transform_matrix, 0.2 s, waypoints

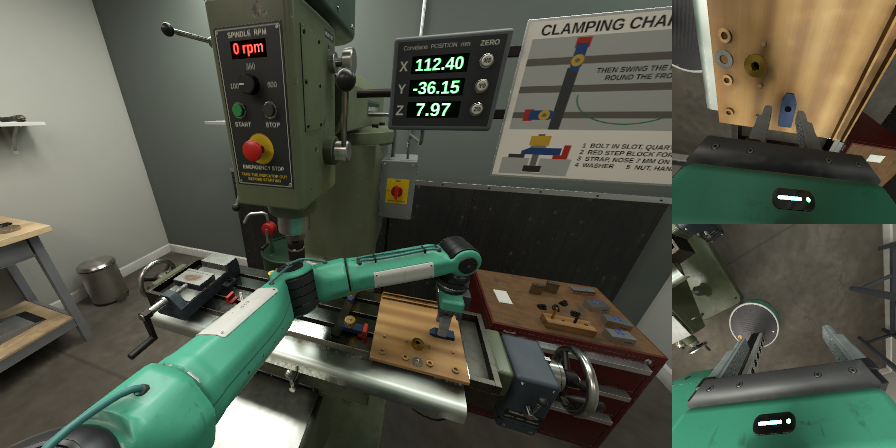R 393 -424 380, 0 0 -100, 0 -100 0, 110. L 681 69 53, 0 0 -100, 96 26 0, 36. Base. Head 32 24. Camera 134 47 551, 77 49 -41, 53 -85 0
right matrix: 1.000 0.001 -0.003 0.393 0.001 -1.000 0.001 -0.424 -0.003 -0.001 -1.000 0.380; gripper: 0.110
left matrix: -0.265 0.964 0.000 0.681 0.964 0.265 0.005 0.069 0.005 0.001 -1.000 0.053; gripper: 0.036
base: 0.000 0.000 0.000
head: 0.559 0.417

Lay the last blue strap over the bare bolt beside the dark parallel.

right matrix: 1.000 0.001 -0.002 0.393 0.001 -1.000 0.001 -0.424 -0.002 -0.001 -1.000 0.380
left matrix: -0.273 0.962 0.004 0.684 0.962 0.273 -0.001 0.070 -0.002 0.003 -1.000 0.040
